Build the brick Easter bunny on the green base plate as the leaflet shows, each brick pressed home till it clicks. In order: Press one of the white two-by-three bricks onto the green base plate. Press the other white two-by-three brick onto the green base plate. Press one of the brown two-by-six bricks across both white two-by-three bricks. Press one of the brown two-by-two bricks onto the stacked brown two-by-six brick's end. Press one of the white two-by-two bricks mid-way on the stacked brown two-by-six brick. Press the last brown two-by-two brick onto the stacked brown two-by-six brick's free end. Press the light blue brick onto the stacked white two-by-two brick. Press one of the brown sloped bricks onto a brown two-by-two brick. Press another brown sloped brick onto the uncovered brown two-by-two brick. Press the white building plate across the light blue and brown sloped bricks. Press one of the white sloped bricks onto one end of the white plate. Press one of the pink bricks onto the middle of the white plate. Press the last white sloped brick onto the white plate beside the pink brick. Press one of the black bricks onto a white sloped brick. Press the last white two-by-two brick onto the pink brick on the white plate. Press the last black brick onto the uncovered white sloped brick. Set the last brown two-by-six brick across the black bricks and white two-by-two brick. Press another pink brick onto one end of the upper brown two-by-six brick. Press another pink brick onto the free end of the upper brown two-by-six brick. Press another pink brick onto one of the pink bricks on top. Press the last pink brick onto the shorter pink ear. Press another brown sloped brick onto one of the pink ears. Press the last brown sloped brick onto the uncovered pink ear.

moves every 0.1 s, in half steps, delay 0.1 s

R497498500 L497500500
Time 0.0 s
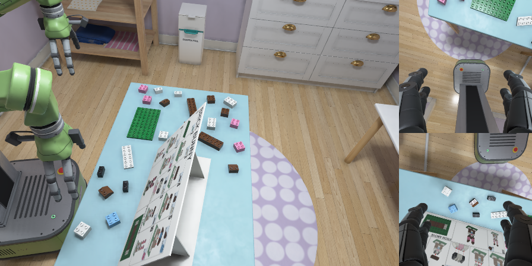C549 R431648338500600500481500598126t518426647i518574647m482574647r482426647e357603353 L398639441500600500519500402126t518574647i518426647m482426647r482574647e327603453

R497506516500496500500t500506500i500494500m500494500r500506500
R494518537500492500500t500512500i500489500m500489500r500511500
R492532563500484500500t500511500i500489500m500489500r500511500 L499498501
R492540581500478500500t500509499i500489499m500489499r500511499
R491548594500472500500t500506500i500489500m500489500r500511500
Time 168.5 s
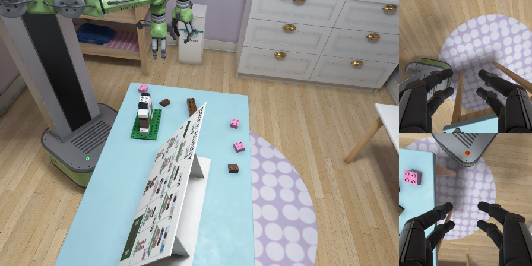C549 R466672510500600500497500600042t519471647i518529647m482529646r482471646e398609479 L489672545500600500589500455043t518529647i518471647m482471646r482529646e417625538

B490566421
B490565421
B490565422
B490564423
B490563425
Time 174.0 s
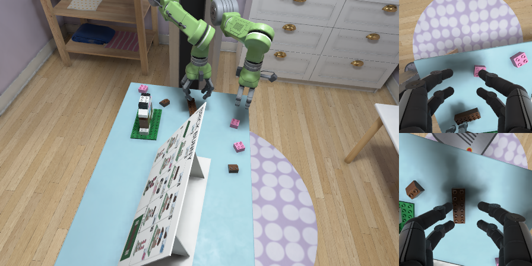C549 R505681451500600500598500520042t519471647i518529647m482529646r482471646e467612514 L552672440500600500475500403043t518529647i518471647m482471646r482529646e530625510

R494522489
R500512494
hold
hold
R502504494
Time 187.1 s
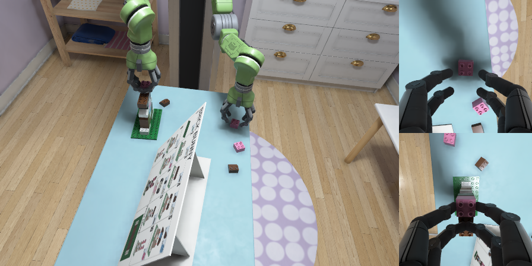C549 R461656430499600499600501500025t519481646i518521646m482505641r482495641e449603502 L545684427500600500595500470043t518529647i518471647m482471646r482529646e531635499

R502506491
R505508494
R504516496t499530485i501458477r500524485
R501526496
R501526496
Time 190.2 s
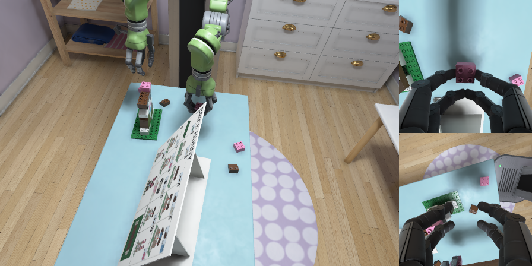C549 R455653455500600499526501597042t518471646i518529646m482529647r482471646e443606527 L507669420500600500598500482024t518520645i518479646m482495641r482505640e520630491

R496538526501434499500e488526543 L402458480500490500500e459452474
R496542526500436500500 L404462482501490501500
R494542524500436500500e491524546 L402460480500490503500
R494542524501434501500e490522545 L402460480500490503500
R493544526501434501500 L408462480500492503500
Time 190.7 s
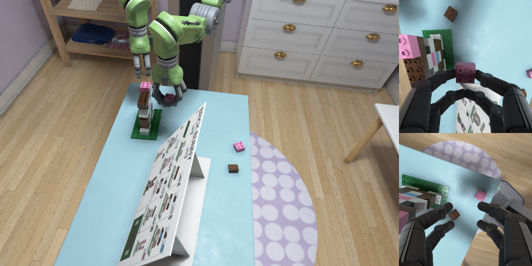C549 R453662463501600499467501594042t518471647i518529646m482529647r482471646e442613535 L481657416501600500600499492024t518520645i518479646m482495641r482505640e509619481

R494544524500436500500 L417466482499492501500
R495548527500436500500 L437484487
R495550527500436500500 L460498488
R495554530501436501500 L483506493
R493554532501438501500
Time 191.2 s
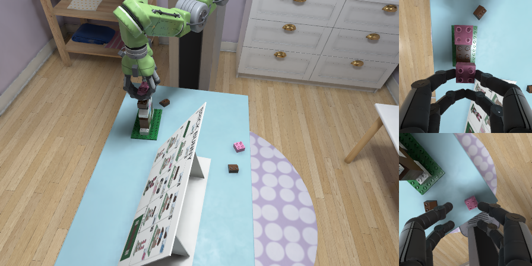C549 R451673470500600500420500560042t518471647i518529646m482529647r482471646e440617544 L461649413500600500600500498024t518520645i518479646m482495641r482505640e499613474

R495552527500448500500e490524547 Le500468516
R494546522500462500500
R498530511500478500500
hold
L500506494
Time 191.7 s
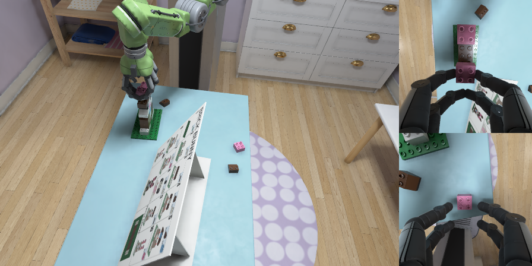C549 R450684478500600500403500523042t518471647i518529646m482529647r482471646e439621551 L461649413500600500600500498024t518520645i518479646m482495641r482505640e498613474

hold
L500508494
L500524494501498501500
L501538493e499510510
L502536494e499508513
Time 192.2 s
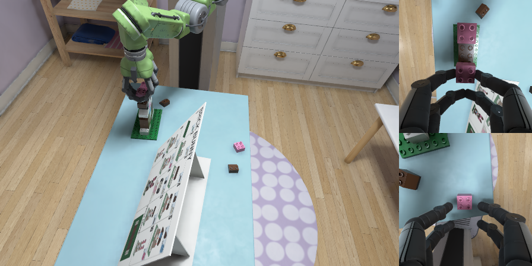C549 R450684478500600500403500522042t518471647i518529646m482529647r482471646e439621551 L461652413499600500600501498024t518520645i518479646m482495641r482505640e499614474

L501524496e499502513
L498516496
L498512496
L500510494
L502508494
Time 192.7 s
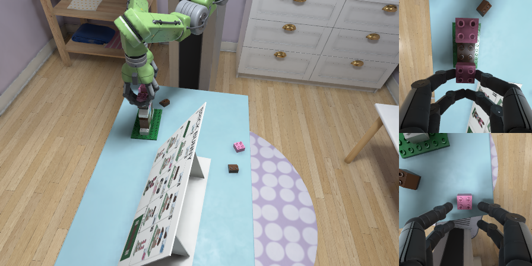C549 R450684478500600500403500522042t518471647i518529646m482529647r482471646e439621551 L461656413499600500600501498024t518520645i518479646m482495641r482505640e499616474

L503508497
L500508500
hold
L497510497
L498520496
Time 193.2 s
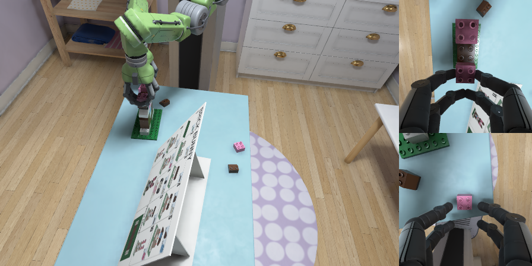C549 R450684477500600500403500522042t518471647i518529646m482529647r482471646e439621551 L461656413499600500600501499024t518520645i518479646m482495641r482505640e499616475

L501528496
L501528496
hold
hold
hold
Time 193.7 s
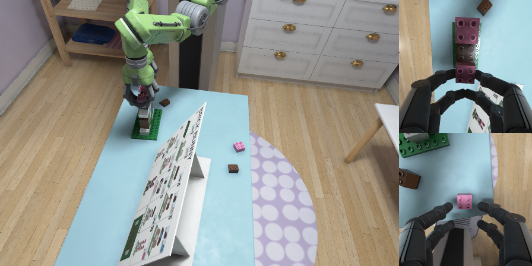C549 R450684478500600500403500522042t518471647i518529646m482529647r482471646e439621551 L461657413499600500600501498024t518519645i518479645m482495641r482505640e499616474

R504522498501502499500 L501516496t500482493i499527489m500516491r500484491
R506540502 L501512496500500500500t499500500i500501500m500501500r500499500
R504546501 L501510496t500501500i500499500m500499500r500501500
R503538497t500504500i500498501m500497500r500502501 L501508496t500501500i500499500m500499500r500501500
R503526497t500509500i500492501m500491500r500507501 L501506496t500501500i500499500m500499500r500501500
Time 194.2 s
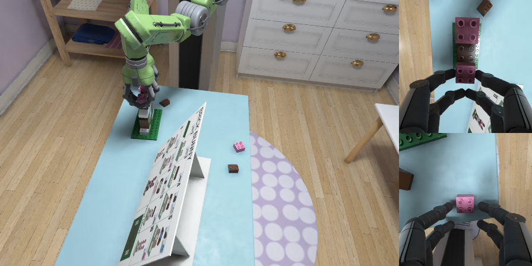C549 R451692478500600500403500523041t518472647i518529646m482529647r482471646e439624551 L461657413499600500600501499029t518522645i518477646m482493642r482507641e499617474

R501514499t500511499i500488500m500488500r500511500 L501500496t500502500i500499500m500498500r500502500
Rt500506500i500494500m500495500r500507500 L500480497t500508500i500493500m500486502r500514502
Rt500501500i500499500m500495500r500506500 L503460497t501508501i500492500m500483504r500517504
Rt500508497i500488496m500491497r500509497 L523444501500496500500t501505501i500494500m500483504r500517504
R501502496t500521491i500469486m500472487r500526488 L549446506500494500500t501501501i500499500m500489503r500511503
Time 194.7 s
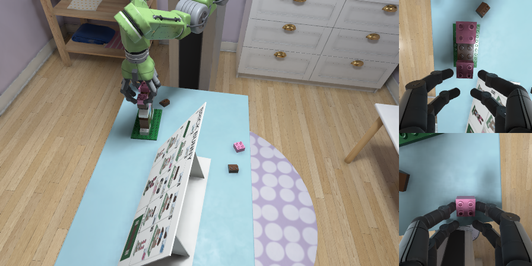C549 R451693478501600500403501523029t518479647i518523647m482517646r482482646e439624552 L463649413499600500600501499044t518530646i518469646m482478645r482522645e500613475

R501482496t500532483i500455473m500461475r500539475 L576476511501492501500i500502500
R504458493t500532483i500455473m500468479r500532479 L596514516503490500500m500497501r500503501
R506436481501498501500t500531485i500457476m500476485r500524485 L603538517501488499500m500498500
R509420468501494501500t500529486i500458477m500478487r500523487 L601550515501488499500
R510408458500492500500t500528487i500459479m500479488r500522488e504470474 L601554512501488499500m500499500r500501500
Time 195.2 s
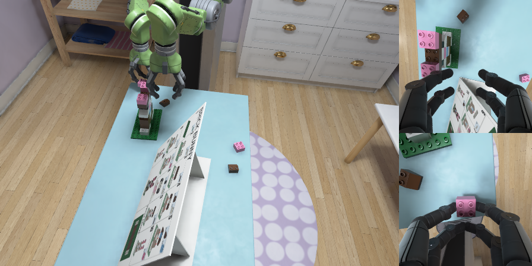C549 R451682476500600500403500522025t518481646i518522646m482504640r482494641e439622551 L484649417498600499600502507042t519529647i518471646m482472646r482528647e510614481

R511406454500490500500t500527487i500460479r500521488e505472467 L600556508503486497500
R513404452501490501500t500526488i500461480m500480489r500520489 L599556500503486497500
R514404451501488501500t500525489i500462482m500481490r500518490 L598556488501486499500
R515408447500488500500t500524489i500463482m500482490 L598556477501486499500
R516414440501490499500t500524490i500464483m500483491r500517491 L597556469500486497500
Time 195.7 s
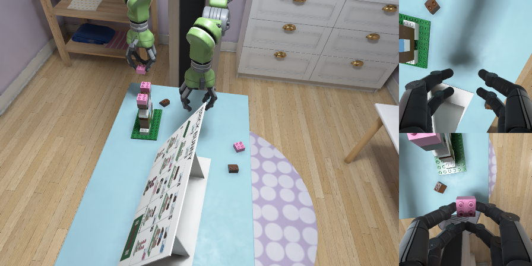C549 R454656465500600500401500513025t518481646i518522647m482505641r482494642e442612538 L510662418499600500598501520042t519529647i518471646m482471646r482529647e521624488

R520436424503490500500t500523490i500466484m500484491r500516491 L592554459500486497500
R524462409500490500500t500522491i500466485m500485492r500515492 L591554452500486500500
R525498405500490500500i500467485m500486492r500514492 L587554447500488500500
R524524412500492500500t500521491i500468486m500487493r500513493 L587554447500488497500
R519536434i500469486 L585550447499490499500
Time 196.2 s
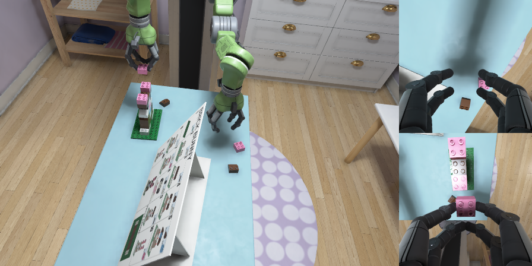C549 R460646443500600502400500503026t518481646i518522647m482505642r482494642e447599514 L536676406499600501595500532042t519529647i518471646m482471646r482529647e530628479

R510534458497498500500t500521492i500469487m500488494 L576546450499490499500
R504524480r500512494 L559540461
R502514491t500520492 L541532472499496499500
Ri500470487 L520520483
Rt500519492i500472488m500490495r500510495 L506510490
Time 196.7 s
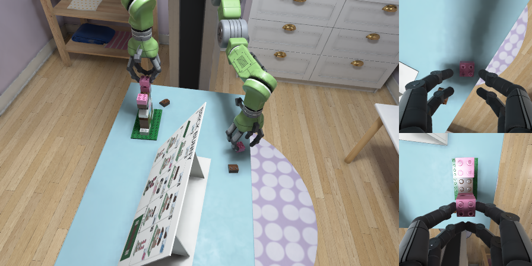C549 R462650438500600500400500502026t518480647i518522647m482505642r482494642e448600510 L550684398499600501593500538042t519529647i518471646m482471646r482529647e536626471

Rt500518493i500473489m500491496r500509496 L501508496
Rt500517493i500474490m500492496r500508496
hold
Ri500475490m500493496r500508496
R501508496500498497500t500517494
R501510496
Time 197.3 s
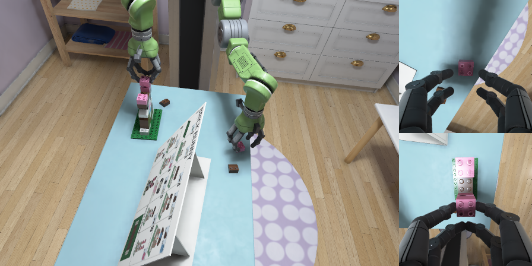C549 R462650438500600500400500502026t518480647i518522647m482505642r482494642e448600510 L550684398500600500593500537042t519529647i518471646m482471646r482529647e536626471

R500510497
R501508496
R500506494
R502506494t500516494i500476491m500493497r500507497
R505506494
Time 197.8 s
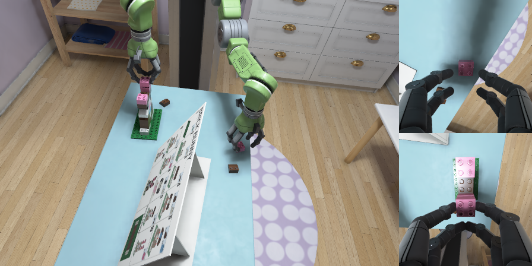C549 R461651438501600500400501501026t518480647i518522647m482505642r482494642e447601510 L550684398500600500593500537042t519529647i518471646m482471646r482529647e536626471

R504506496m500494497r500506497
R501508499
R500518497i500477492
R501526496
R501526496
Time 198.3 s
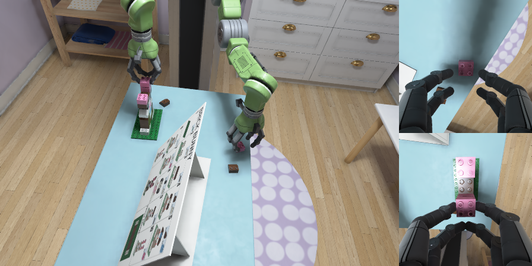C549 R462651438501600499400501501026t518480647i518522647m482505642r482494642e447601511 L550684398500600500593500537042t519529647i518471646m482471646r482529647e536626471

hold
Rt500516494i500475491m500492497r500508497
hold
Rt500513495i500480493m500494497r500506497 L501510493
R500514497501500501500t500504499i500493499m500498499r500502499 L502524491
R501508496500502500500t500499500i500501500m500501500r500499500 L504542490
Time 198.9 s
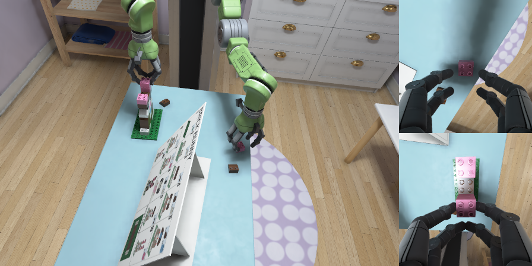C549 R462652438501600499400501501026t518481647i518522647m482505642r482494642e447602511 L550685398500600500593500537042t519529647i518471646m482471646r482529647e536626471

R501506496t500499500m500501500r500499500 L504546493
R501506496501500499500t500498500i500502500m500502500r500498500 L502540494t500497500i500502500m500503500r500497500
R501502496t500498500i500502500m500502500r500498500 L501526496t500491500i500508500m500508500r500492500
R501498496t500495500i500505500m500509501r500492501 L501514496t500488500i500511500m500511500r500488500
R501482499t500493500i500508500m500517503r500484503 Lt500496499i500505499m500506499r500494499
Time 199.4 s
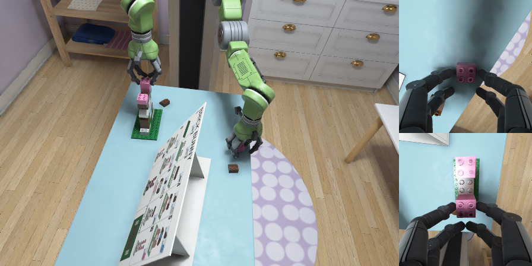C549 R462652438502600498400502502032t518477647i518525647m482508642r482491643e447602511 L550693397500600500593500537033t519524647i518475646m482475647r482525647e536627470

R496466504i500505500m500517503r500484503 Lt500485494i500522492m500522492r500478492
R486454525501502501500t500497500i500501500m500513503r500487503 L501508496t500473486i500538480m500536480r500465480
R473454548501504501500m500508502 L501504496t500466481i500546471m500541472r500459472
R465466570501506501500r500496501 L501482496i500545472m500528481r500472481
R458484580504508501500e474516584 L498458496t500466482i500547471m500529481r500471481
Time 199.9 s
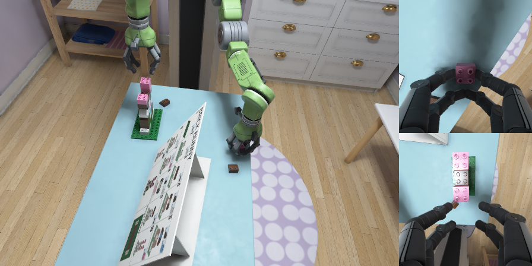C549 R459643444501600498400501503044t518471647i518530647m482526646r482473646e446599516 L550693398500600500593500537025t519520645i518479645m482495640r482505640e536627471

R455512583504510501500e475540585 L486436504500502500500
R458536580504508501500m500501500r500499500e477552586 L471424514500506500500
R463550572504508501500e479550583 L449426527501508499500e487496523
R467556561504506501500 L429440538503510500500
R474550547503504503500 L415456545501512501500
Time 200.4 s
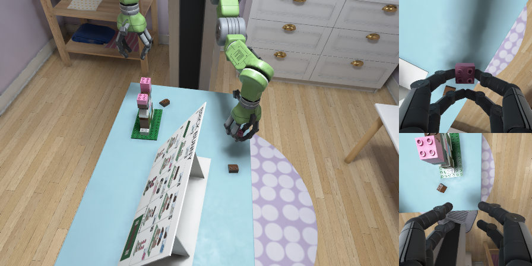C549 R448645466501600499401501511043t518471647i518530647m482529647r482472647e440610536 L544675401500600499594500534025t519519645i518479646m482495640r482505641e534626474

R482536532 L409462548501514501500
R492522515501502501500 L408468549503514500500
L406470545503514500500
L402472536501514501500
L398470527501514501500
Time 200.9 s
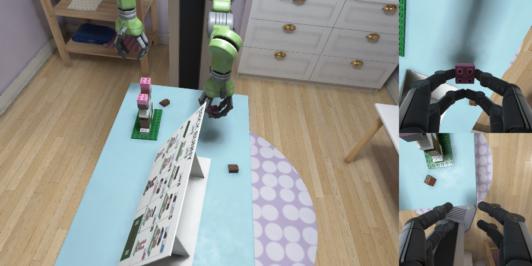C549 R444653474500600499401500513043t518471647i518530647m482529647r482471647e439615544 L521664415501600499597500523025t519519645i518479646m482495640r482505641e525627486

L395470516503516500500
L393468506503516500500
L393468494501514501500
L394470484501514501500
L395470479501514501500
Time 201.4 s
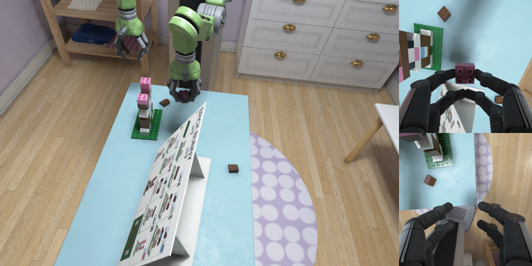C549 R444653474500600500401500513043t518471647i518530647m482529647r482471647e439615544 L493654419501600499600499510025t519519645i518479646m482495640r482505641e515621485

L395470477500512503500
L399472478500510503500
L409476479500508503500
L432490483499506501500
L457504486499504501500
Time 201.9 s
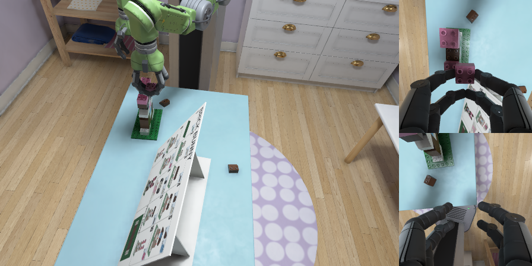C549 R444653474500600500401500513043t518471647i518530647m482529647r482471647e439615544 L467645415501600500600499500025t519519645i518479646m482495640r482505641e501612475

L478510491
Le500456516
hold
hold
L502524494501502501500
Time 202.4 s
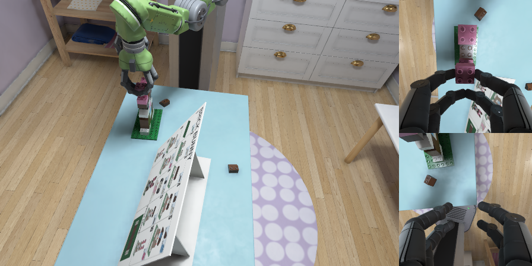C549 R444653474500600500401500513043t518471647i518530647m482529647r482471647e439615544 L461645413500600500600500498025t519519645i518479646m482495640r482505641e498611473

L504538493500502503500e504514514
L504536493500502503500e504510514
L502522494t499468483i501547470e499500513
L501516496e498500511
L498512496e495498509
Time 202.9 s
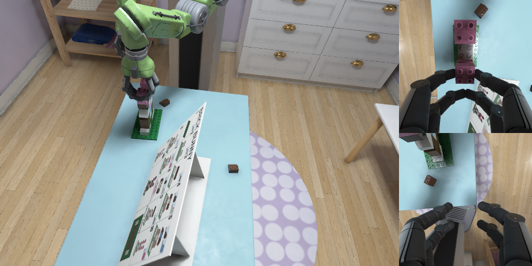C549 R444653474500600500401500513043t518471647i518530647m482529647r482471647e439615544 L461650413499600500600501496025t519519645i518479645m482495640r482505641e499614474

L501510496e496494510
L501508499
L499508499
L496508496
L497508495
